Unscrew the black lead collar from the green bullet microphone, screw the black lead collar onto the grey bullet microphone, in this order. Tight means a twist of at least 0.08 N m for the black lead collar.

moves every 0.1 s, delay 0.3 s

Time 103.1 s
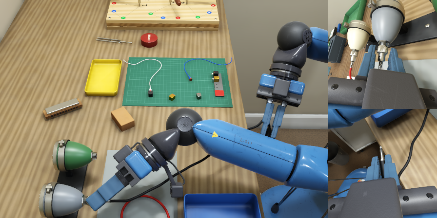C544 R557662391473564428406500535011e644649458 L464664349424549458500566575027e585645352

L500500504550501500500
L501500504550500499500
L500499504550500499500
L500499503549501499500
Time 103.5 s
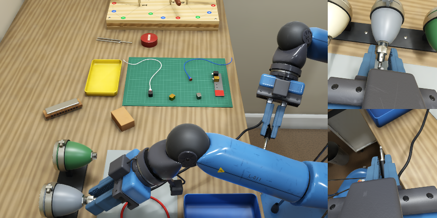C544 R557662391473564428406500535011e644649458 L464665350423564503500495600027e586646344

L500499502547501499500
L500498502547500499500
L500497501543500499500
L500497500536500500500
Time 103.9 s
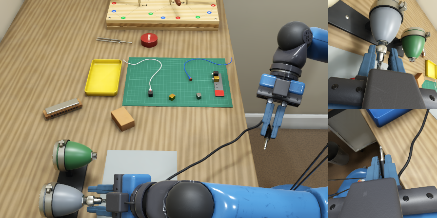C544 R557662391473564428406500535011e644649458 L464664352424545546500429570027e587646336

L500498500526500500500
L501499501513500500500
hold
hold
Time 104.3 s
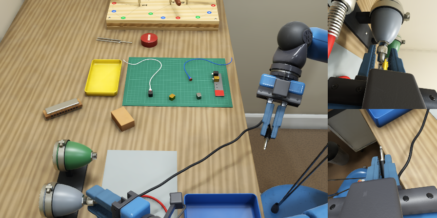C544 R557662391473564428406500535011e644649458 L464663352424515563500403523027e586645333

hold
L500500500500500500481
hold
hold
L500499500
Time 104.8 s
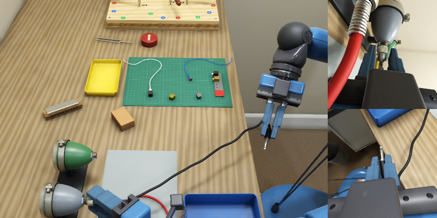C544 R557662391473564428406500535011e644649458 L464663352424513563500402520027e586645333

hold
hold
L500499500495500500500
L500500500484500501500
L500501500473500501500
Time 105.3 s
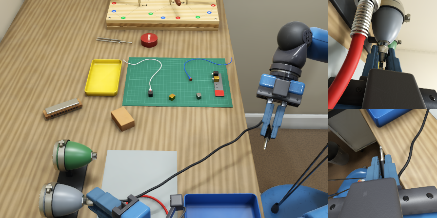C544 R557662391473564428406500535011e644649458 L464663352424513563500402520018e586645333

L500502500464500501500
L500502500457500501500
L500501499454501501500
L500501498454501501500
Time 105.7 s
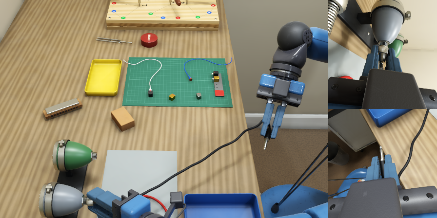C544 R557662391473564428406500535011e644649458 L464664352424532556500413549018e587646335

L500500498452501501500
L500500498451501501500
L500499498451502501500
L500498498451502501500
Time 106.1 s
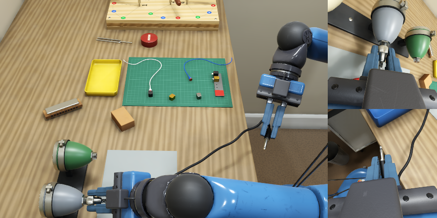C544 R557662391473564428406500535011e644649458 L464665351424561521499466594018e587646341

L500498498450501500500
L500497498450501500500
L500496499450502500500
L500496499452501500500
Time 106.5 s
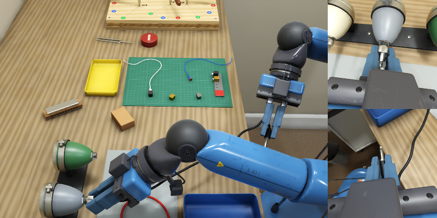C544 R557662391473564428406500535011e644649458 L464665349424559473499541591018e585645350

L500496501460501500500
L500497501470501499510
L500497502484501499509
L500498502495501499500
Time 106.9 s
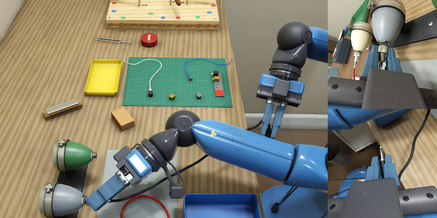C544 R557662391473564428406500535011e644649458 L464664348424525440499592540018e583643356

hold
L501502500502500499500
L500502499512500499500
L500503499524500499500
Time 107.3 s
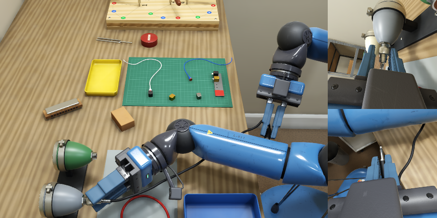C544 R557662391473564428406500535011e644649458 L464662349423512437500598520027e582643357

L501503500537500500500
L501503502546500500500
L500502503549500499500
L500502503550500499500
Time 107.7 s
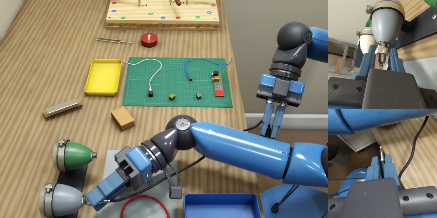C544 R557662391473564428406500535011e644649458 L464664348423529442500590544027e584644355

L500502503550500499500
L500501504550501499500
L500500504550501499500
L500500504550501499500
